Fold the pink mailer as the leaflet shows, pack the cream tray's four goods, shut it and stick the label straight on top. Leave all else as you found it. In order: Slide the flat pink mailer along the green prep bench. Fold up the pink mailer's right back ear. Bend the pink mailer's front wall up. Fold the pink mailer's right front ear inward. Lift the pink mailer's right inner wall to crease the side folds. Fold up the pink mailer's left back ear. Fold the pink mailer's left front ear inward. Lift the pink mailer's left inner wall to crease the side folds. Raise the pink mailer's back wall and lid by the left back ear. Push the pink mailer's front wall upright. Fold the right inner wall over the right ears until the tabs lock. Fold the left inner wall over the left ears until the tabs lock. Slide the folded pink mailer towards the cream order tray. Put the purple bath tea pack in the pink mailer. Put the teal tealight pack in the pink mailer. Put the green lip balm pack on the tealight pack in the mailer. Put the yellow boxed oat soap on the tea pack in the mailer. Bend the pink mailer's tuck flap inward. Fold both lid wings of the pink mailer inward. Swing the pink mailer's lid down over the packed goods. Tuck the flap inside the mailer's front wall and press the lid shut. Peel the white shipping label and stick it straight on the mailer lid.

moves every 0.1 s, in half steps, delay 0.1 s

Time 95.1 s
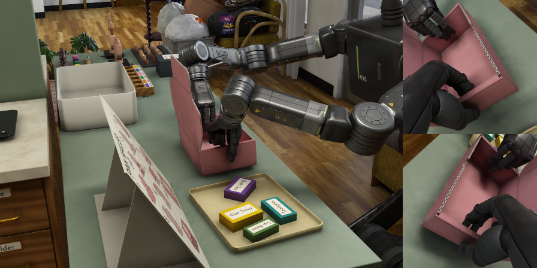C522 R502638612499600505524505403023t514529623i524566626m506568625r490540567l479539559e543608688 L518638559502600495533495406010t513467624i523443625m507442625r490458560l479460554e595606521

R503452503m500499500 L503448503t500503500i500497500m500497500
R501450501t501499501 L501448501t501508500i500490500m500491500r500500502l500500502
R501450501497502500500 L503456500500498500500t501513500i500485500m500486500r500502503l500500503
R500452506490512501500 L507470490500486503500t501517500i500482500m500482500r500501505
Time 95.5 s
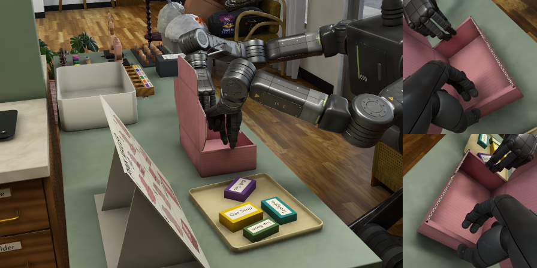C522 R502629613499600505524505403025t515527624i524566626m506567625r490540567l479539559e542605688 L518629559502600495533495406022t514472624i523436625m507436625r490459561l479460556e594602522

R501456516482522501500 L513484479497472506500t501518500i500482500m500482501r500501503l500500502
R501462527477526500500 L522494462497466506500t501518500i501482500m500482501r500500502l500500502
R501462535475528500500 L526494449497466508500t500518500i501482500m500482500r500500501e553502451
R501464547475528500500 L526494438497466508500t500514500i500487500m500485500
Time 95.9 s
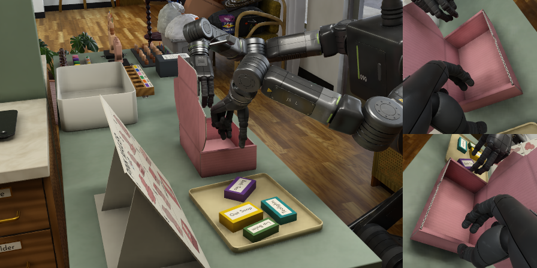C522 R502620617498599490506490401025t515527624i524566626m506567625r490540567l479539559e544606699 L521626552498600493553495416073t515497624i524409626m507409626r490460565l478460559e603602513

R499466557476526501500 L526496435497464506500i500492500r500500501l500501501
R498470566476528501500e531516581 L522498437497464506500
R498474572475528500500e537514584 L514500442497466508500
R497476581475526500500 L505506451497466508500
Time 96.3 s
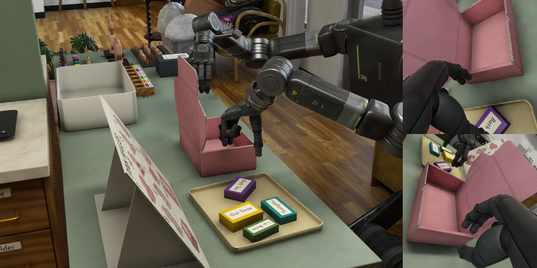C522 R501614627494597475489475404025t515527624i524566626m506567625r490540567l479539559e549609711 L525625540496599491571496430090t515506624i524401625m507400626r490460566l478461560e611602507

R497480578477524500500 L498516460497466506500
R499486551486516500500 L492528466497466506500
L488534470496468507500
L492526480497480506500
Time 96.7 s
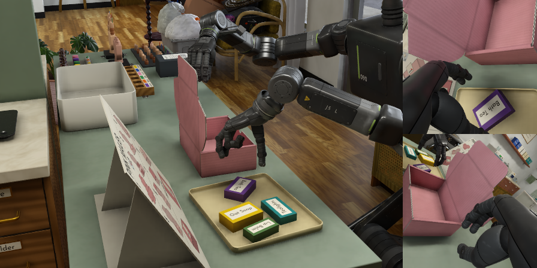C522 R501610640490593464475462411025t515527624i524566626m506567625r490540567l479539559e557612726 L524630532494599487586499449090t515506624i524401625m507400626r490460566l478461560e618603503

R500500497
hold
L501496501500500500500
L501498501
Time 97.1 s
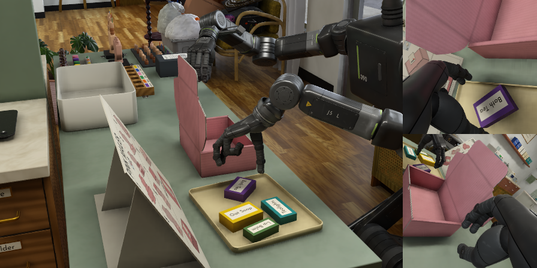C522 R500610639490593464475462411025t515527624i524566626m506567625r490540567l479539559e557612726 L523632530493599486589500455090t515506624i524401625m507400626r490460566l478461560e619605503

L501508501t500494500i500505500m500505500
L503522500t500488500i500511500m500511500
L503536500t500488500i500511500m500511500
L501542499t500489500i500511500m500512500
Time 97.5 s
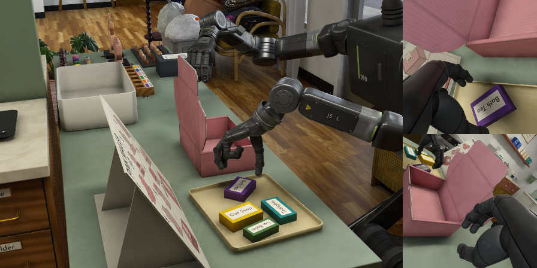C522 R500611639490593464475462411025t515527624i524566626m506567625r490540567l479539559e557612726 L523635530493599486589500455074t515497625i524409626m507408626r490460566l478461560e619606503

L503544500t500488500i500511500m500512500
L501540501t500489500i500511500m500512500
L501536501t500499500i500500499m500501500
L500526500t500495499i500502499m500503499r500500499l501500499
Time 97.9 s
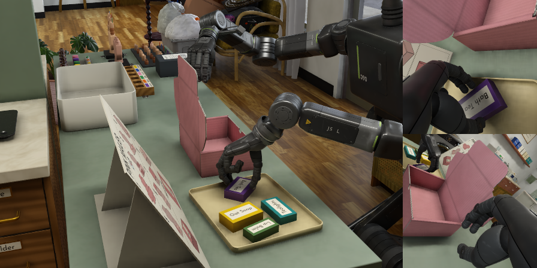C522 R500610639490593464475462411025t515527624i524566626m506567625r490540567l479539559e557612726 L523644530493599486589500455047t515485625i524422626m507422626r490460566l478461560e621610503

L503520500t501493499i500503500r500500497l501500497
Lt501492499m499505499
Lt501490499i499505500m499505499r500500497l501500497
Lt501489499i499506499m500506499r500500497l501500497
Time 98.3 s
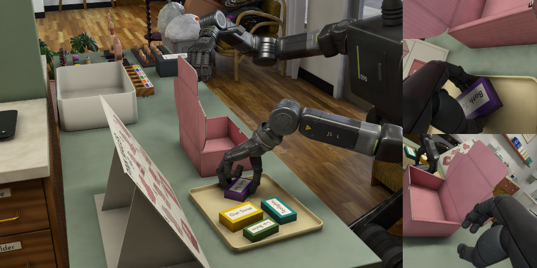C522 R500610639490593464475462411025t515527624i524566626m506567625r490540567l479539559e557612726 L523647530493599486589500455048t515485624i524422625m506422625r491460563l479461557e621611504

Lt501488499i499506499m500506499
Lr500500497l500500498
L503502500r499500497l500500498
hold
L503498500
L503492500r500499498l500499499e499490499
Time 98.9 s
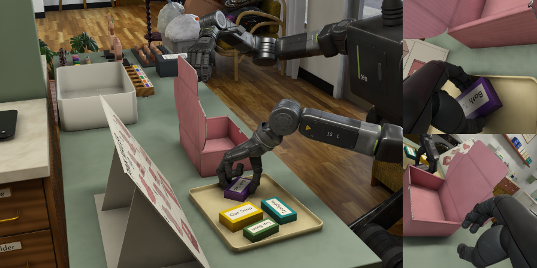C522 R500610639490593464475462411025t515527624i524566626m506567625r490540567l479539559e557612726 L523647530493599486589500455047t515484624i523422625m506422625r490460558l479461553e621611504

L501472501
L500442500
L501438501r500498499l500499499
L503462500
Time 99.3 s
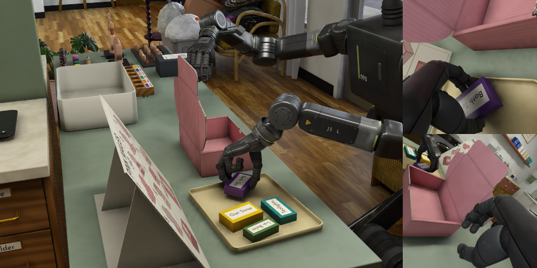C522 R500611639490593464475462411025t515527624i524566626m506567625r490540567l479539559e557612726 L523642530493599486589500455047t515484624i523422625m506422625r490460557l479460552e621608503

hold
hold
hold
L500464514500488500500
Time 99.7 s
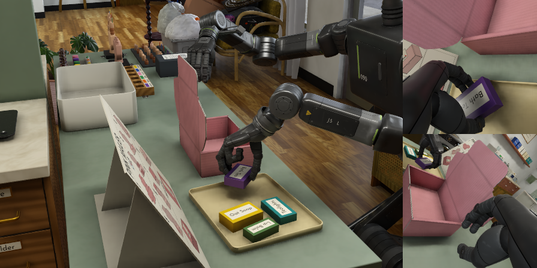C522 R500611639490593464475462411025t515527624i524566626m506567625r490540567l479539559e557612726 L523638529493599486589500455047t515484624i523422625m506422625r490458556l478459551e620607503

L498434530500476500500
L498428544500470500500
L496450551500470500500
L489474572500470500500
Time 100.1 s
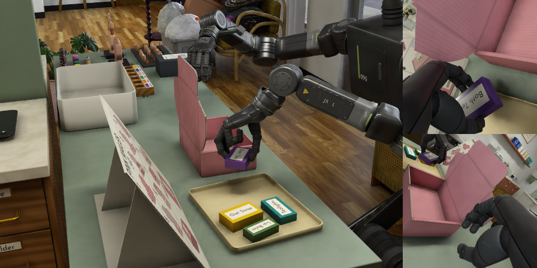C522 R500610639490593464476462411025t515527624i524566626m506567625r490540567l479539559e557612726 L523627536495599486595500470047t515484624i523422625m506422625r490458556l478459551e616603504

L482490590500470500500
L476498604499470499500e427492551
L473498607499470501500e421490563
L470500613499470501500t500488498r499499499l500499500e420492575
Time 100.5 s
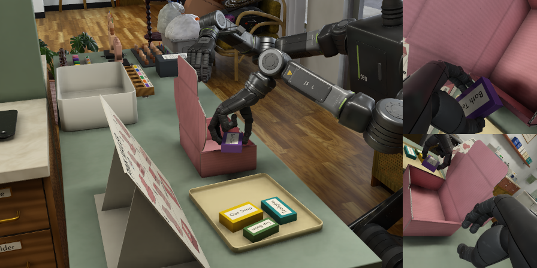C522 R500611639490593464475463411025t515527624i524566626m506567625r490540567l479539559e557612726 L518625555499599484600500491047t515484624i523422625m506422625r490458556l478459551e604601512

L470500613500470500500e420492587
L469500611500470500500e424490596
L469502606500470500500e431492601
L470504599500470500500e440490605
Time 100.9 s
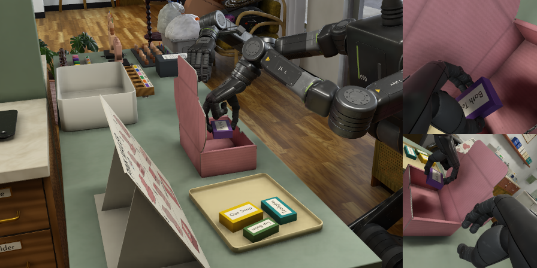C522 R500611640490593464475462411025t515527624i524566626m506567625r490540567l479539559e557612726 L512626578502599484599500513047t514484624i523422625m506422625r489457556l478458551e588599529

L473510590501472501500e452494600
L481532563500482503500
L491558534
L496576515
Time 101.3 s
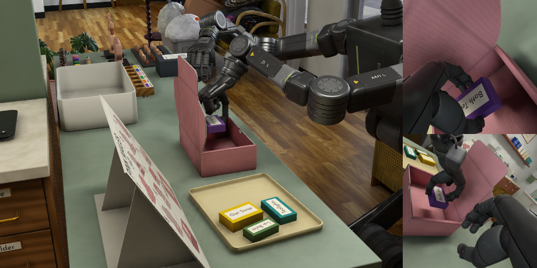C522 R500611640490593464475462411025t515527624i524566626m506567625r490540567l479539559e557612726 L506631594505599485596500529047t514484624i523422625m506422625r489457556l478458551e578599548

L498580510
L500562506
L503538503
L503518500
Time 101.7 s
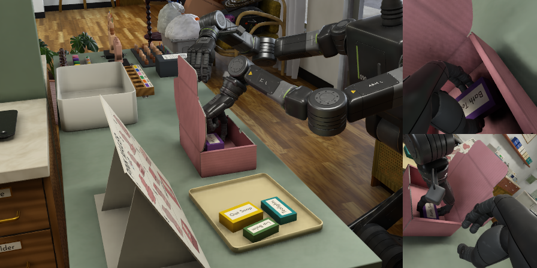C522 R500611640490593464476462411025t515527624i524566626m506567625r490540567l479539559e557612726 L505646596504599485596500529047t514484624i523422625m506422625r489457556l478458551e579607551

L501508499
L501502499
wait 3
Lt500492499i500505499m500504499
L503494497t500497500i500502500m500501500
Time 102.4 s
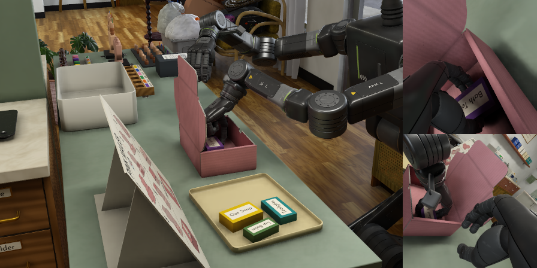C522 R500611640490593464475462411025t515527624i524566626m506567625r490540567l479539559e557612726 L505648597504599485596500529047t514484624i523422625m506422625r489457556l478458551e579609551

L503484497t500501500i500499500m500499500
L503470497t500501500i500498500m500499500e496480499
L506450500t500501500i500498500m500498500e494468500
L510432499t500502500i500498500m500498500
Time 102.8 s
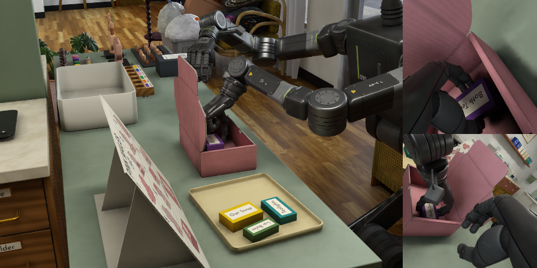C522 R500611640490593464475462411025t515527624i524566626m506567625r490540567l479539559e557612726 L506644596504599485596500528051t514486624i524420625m506420625r489457556l478458551e579607550

L514426497t500506500i500495500m500495500r500501501l500501501
L518434493t501511500i500489500m500490500r500501502l500500503
L524452476503498500500t501513500i500487500m500487500r500502506l500501504
L529470455504496501500r500501504l502503504
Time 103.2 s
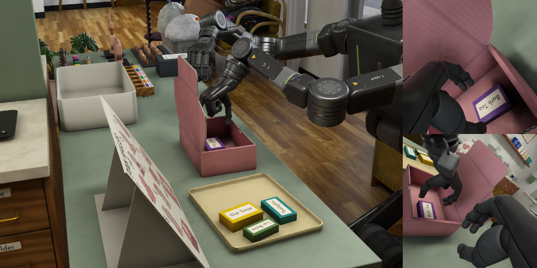C522 R500611640490593464475462411025t515527624i524566626m506567625r490540567l479539559e558612726 L508630596504599485596501528067t514494624i524412625m506413625r490458557l478459553e578600549

L532484433504496501500r501502504l501502505
L531488417506496500500t500502500r501502503e534504428
L531490406506496500500r500501503e544502419
L533490399504496501500l501500502
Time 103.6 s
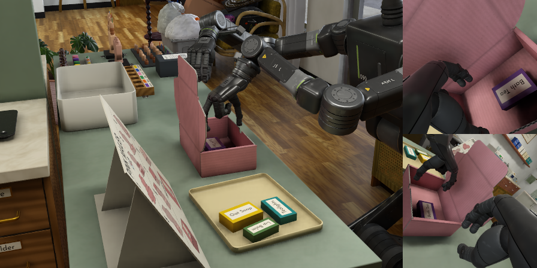C522 R500611639490593464475462411025t515527624i524566626m506567625r490540567l479539559e557612726 L515627579503599489595500532081t515501624i524405625m506405625r490461563l478461558e586601533

L534492392504496501500
L534494389504496501500r500499501
L534494389504496501500r500499501
L536494390506496503500r500499501
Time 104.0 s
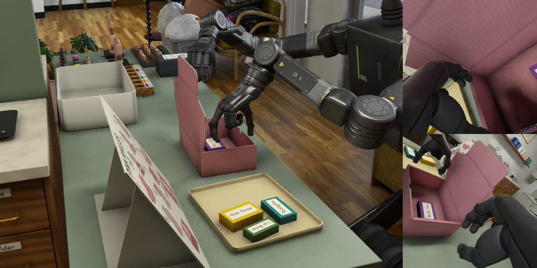C522 R500610640490593464476462411025t515527624i524566626m506567625r490540567l479539559e557612726 L522626556502600492594501534081t515502624i524405625m506405625r490460565l479461560e599603517

L535496393506494503500e574498439
L537498397506494500500r500500501
L535498407506496500500
L535504413504496501500
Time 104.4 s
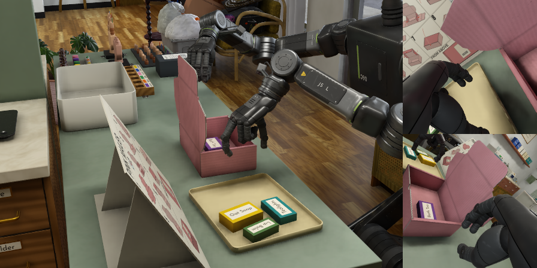C522 R500610639490593464475462411025t515527624i524566626m506567625r490540567l479539559e557612726 L528625537501600496593500538081t515502624i524405625m506405625r490460566l479461560e611603507

L537508417504496501500
L539512420504496501500
L539514420506496503500
L539518423506496503500
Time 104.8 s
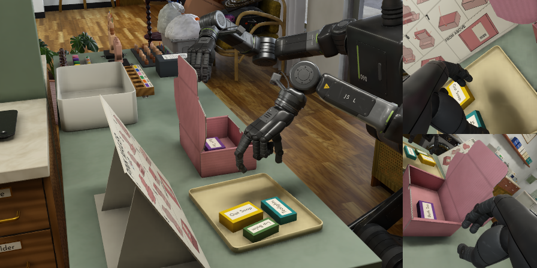C522 R500611639490593464475462411025t515527624i524566626m506567625r490540567l479539559e557612726 L535628520500600500592500540081t515502624i524405625m506405625r490460566l479461560e625603500

L539520426504496501500
L536520431504496501500e560492484
L525514457
L510504485
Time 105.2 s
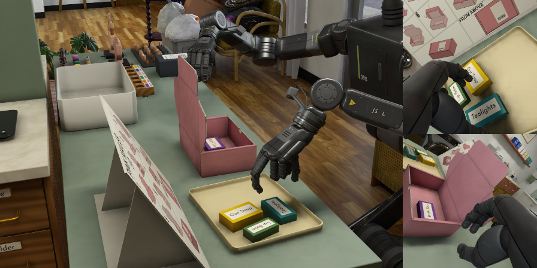C522 R500611639490593464475462411025t515527624i524566626m506567625r490540567l479539559e557612726 L543632505499600503590500543081t515502624i524405625m506405625r490460566l479461560e639603496

hold
hold
hold
L503514500t500497500i500504500m500503500
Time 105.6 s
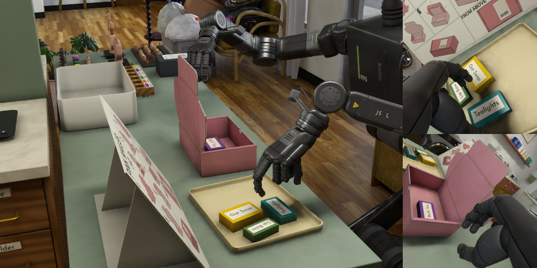C522 R500611639490593464475463411025t515527624i524566626m506567625r490540567l479539559e557612726 L543633504499600503590500543081t515502624i524405625m506405625r490460566l479461560e641603495

L504530499500498500500t500491500i500509500m500509500
L504542499t500488500i500513500m500512500
L501544501t500488500i500513500m500512500
L501542501t500489500i500512500m500512500
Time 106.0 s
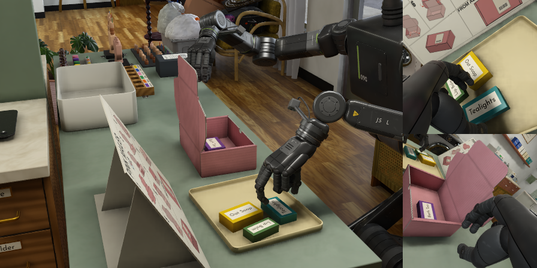C522 R500610639490593464476462411025t515527624i524566626m506567625r490540567l479539559e557612726 L543639504499600503590500543061t515492624i524416625m506415625r490460566l479461560e642604495

L501538501t500489500i500512500m500512500
L501530501t500490500i500505500m500505500
L501522501t500496500m500505500
L504520501t501499500i500501500m500501500l500500499
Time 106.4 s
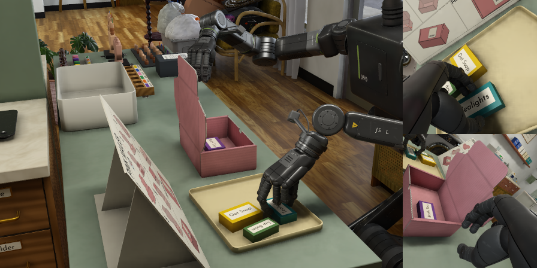C522 R500610639490593464476462411025t515527624i524566626m506567625r490540567l479539559e557612726 L543646504498600503590500543041t515482625i524427625m506426625r490460566l479461560e643606496

L501508501t501495499i500505499m500504499r500499498l500500498
Lt501490498i499507499m500505498r500500497l500500497
Li499506499r500500497l501500497
Lt501488498i499507499m500506499r500500497
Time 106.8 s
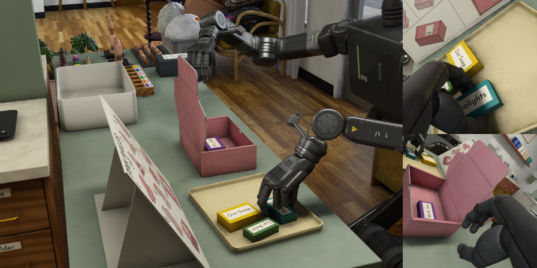C522 R500611639490593464475463411025t515527624i524566626m506567625r490540567l479539559e557612726 L543648504499600503590500543039t515482624i523428625m506427625r490460563l479461557e643607496

Lr500500497l501499497
Lr500500497
Lr500500497l500500498
L501492501t500489498r500500497l500500498
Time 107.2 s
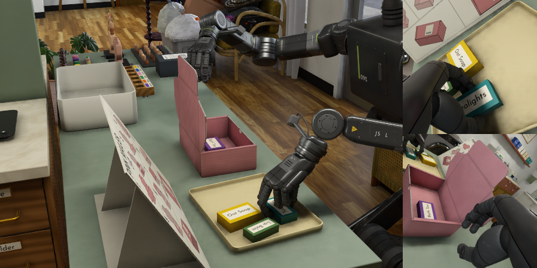C522 R500610639490593464475462411025t515527624i524566626m506567625r490540567l479539559e557612726 L543648504499600503590500543039t515482624i523428625m507428625r490460560l479460554e643607496

L501482501
L500456500
L501436499r499499498l500499499
L501448501
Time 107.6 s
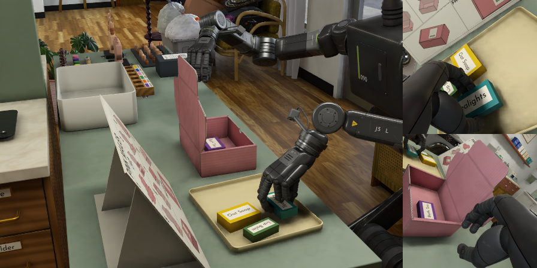C522 R500610639490593464475463411025t515527624i524566626m506567625r490540567l479539559e557612726 L543641504499600503590500543039t515482624i523428625m507428625r490460558l479460552e643605495

hold
L501496501r500498499l500499499
hold
hold
L487476532500502500500
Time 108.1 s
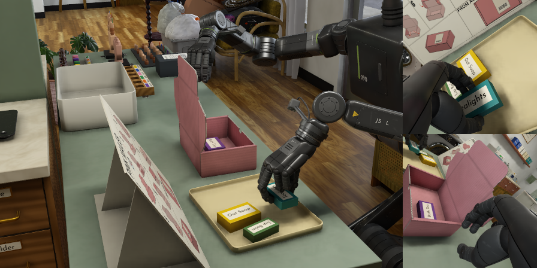C522 R500611639490593464475463411025t515527624i524566626m506567625r490540567l479539559e557612726 L543638504499600503590500543039t515482624i523428625m507428625r490458556l478458551e642605495

L471456567500506500500e450494509
L462450584499506501500
L463456586499506501500
L462464587500506500500
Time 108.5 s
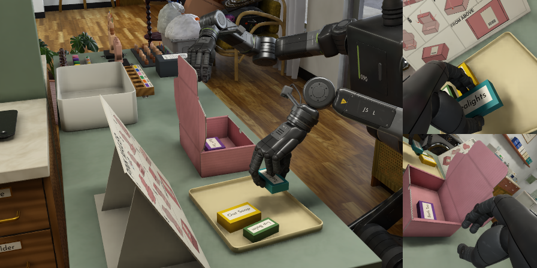C522 R500610639490593464475463411025t515527624i524566626m506567625r490540567l479539559e557612726 L537631517498600503591500540039t515482624i523428625m507428625r490458556l478458551e630604498

L461468589500506500500
L462478587500506500500
L460484591500508500500
L458492597500508500500e427496543
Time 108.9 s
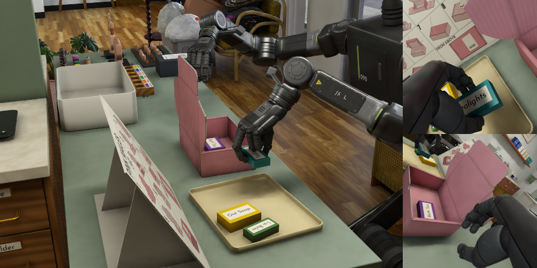C522 R500611639490593464475463411025t515527624i524566626m506567625r490540567l479539559e557612726 L530626533499600503593500537039t515482624i523428625m507428625r490458556l478458551e618604503

L456496601500506500500e426494550
L455500605500506500500e424498557
L455504603501506501500e427502563
L459506596501506501500e438502560
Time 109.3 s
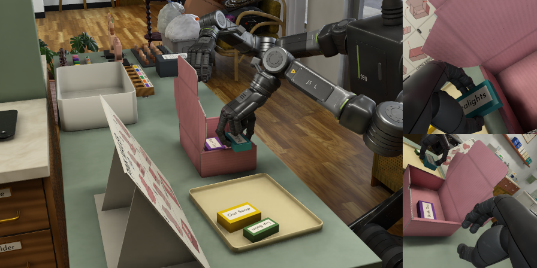C522 R500611639490593464475462411025t515527624i524566626m506567625r490540567l479539559e557612726 L520625554499600503595500532039t515482624i523428625m507428625r490458556l478458551e603603514

L466510583500506503500
L478536558
L488562534t502488498i500506499
L494578517
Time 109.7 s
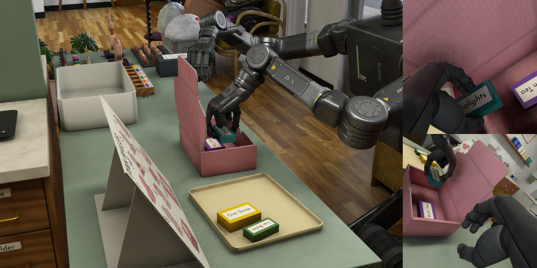C522 R500611640490593464475462411025t515527624i524566626m506567625r490540567l479539559e557612726 L513629571499600503596500528039t515482624i523428625m507428625r490458556l478458551e592605525

L498580510
L501562504500500500500
L503540503
L503518500
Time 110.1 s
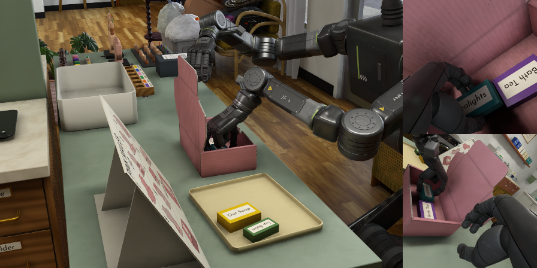C522 R500611640490593464475462411025t515527624i524566626m506567625r490540567l479539559e557612726 L512645574499600503596500529039t516482624i524428625m507428625r490458556l478458551e593613527

L504510499
L503502497
hold
hold
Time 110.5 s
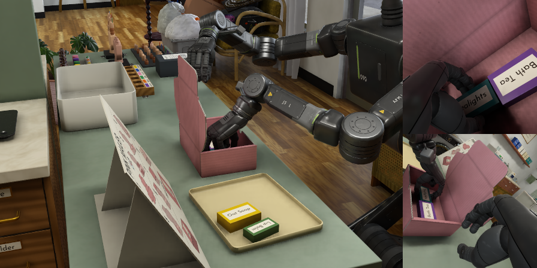C522 R500610640490593464475462411025t515527624i524566626m506567625r490540567l479539559e557612726 L512648574499600503596500529039t516482624i524428625m507428625r490458556l478458551e594615527

hold
hold
L503496497
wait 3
Lt500494499i500503499m500503499
L501494499t499500500i500501500m500501500e499490499
L501484499t500501500i500499500m500499500
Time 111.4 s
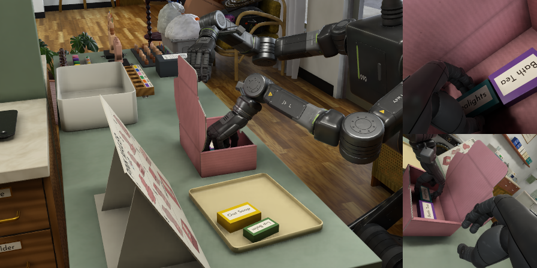C522 R500611640490593464475462411025t515527624i524566626m506567625r490540567l479539559e557612726 L512648574499600503596500529039t516482624i524428625m507428625r490458556l478458551e594615527

L504470499t500501500i500498500m500498500
L507450499t500501500i500497500m500497500
L509432497t500502500i500497500m500497500
L513426499t500508500i500491500m500491500r500500503l501502502
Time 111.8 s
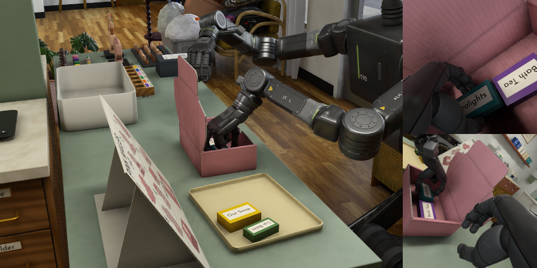C522 R500611640490593464475462411025t515527624i524566626m506567625r490540567l479539559e557612726 L512642574499600503596500529044t515484624i524426625m507426625r490458556l478458551e593611526

L518430496t500513500i500486500m500486500r500501504l501503503
L523450481501496499500t500516500i500483500m500483500r500503504l500502505
L525468459501492499500t500517500i499482500m500482500r500501505
L528482434500490500500t500516499i499487500m500483500r500501505l500500502e533490459
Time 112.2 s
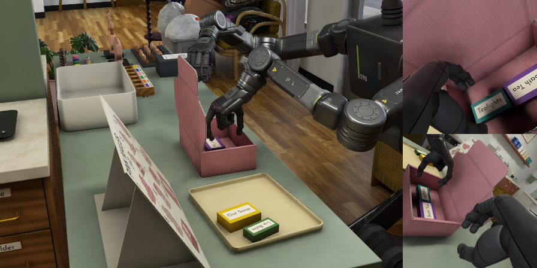C522 R500611640490593464475462411025t515527624i524566626m506567625r490540567l479539559e558612726 L515629573499600503596500529070t515497624i524411626m507411626r490459560l479461554e593606524

L530486416501490501500i499492499m499488499r500500504l501500502e545492448
L533488399501490501500t500504499i500494499e556496443
L531490392501490501500r500500502l501500502e560498447
L528490389501490501500r500500501l500500502e563496453
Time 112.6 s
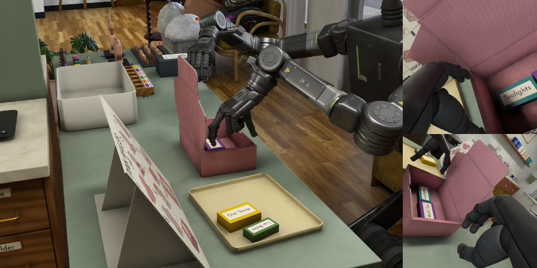C522 R500611639490593464475462411025t515527624i524566626m506567625r490540567l479539559e557612726 L521626556498600504593500536096t515512623i523397625m506394625r490460565l479461557e602604514

L526496391501490499500e560496458
L521498398501490499500e553496465
L520502403500490500500
L518502404501490501500
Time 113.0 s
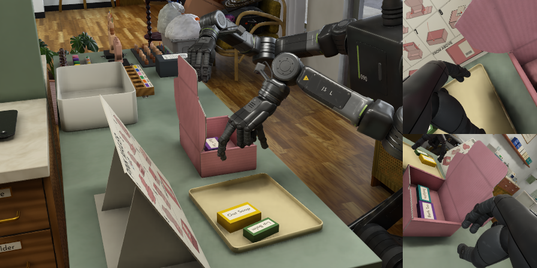C522 R500611639490593464475462411025t515527624i524566626m506567625r490540567l479539559e557612726 L526626531498600505590500544096t515512623i524394624m506394625r490460566l478461559e617604504

L517506403501490501500
L516508401500488500500
L516510404500490500500
L514514400500490500500
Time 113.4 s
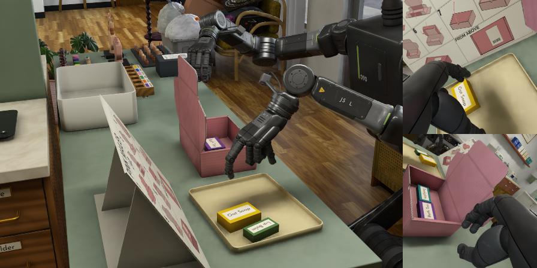C522 R500610639490593464475462411025t515527624i524566626m506567625r490540567l479539559e557612726 L529627514497600506587500550096t515512623i524394624m506394625r490460566l479461559e624604500

L513516401501490501500e528494489
L511518400501490501500
L510518404500490503500
L507512441499494501500
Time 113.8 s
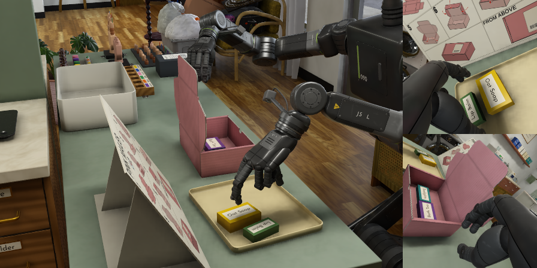C522 R500610639490593464475462411025t515527624i524566626m506567625r490540567l479539559e557612726 L532631490496600507583499556096t515512623i524394624m506394625r490460566l479461559e631603498

L503504477
hold
L501496504
hold
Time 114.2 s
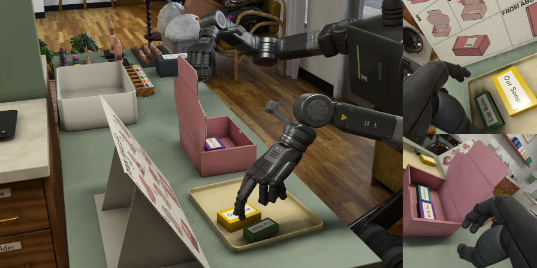C522 R500611639490593464475463411025t515527624i524566626m506567625r490540567l479539559e557612726 L532633484496600506582500558096t515512623i524394624m506394625r490460566l479461559e631603498

hold
hold
L500498503
hold
hold
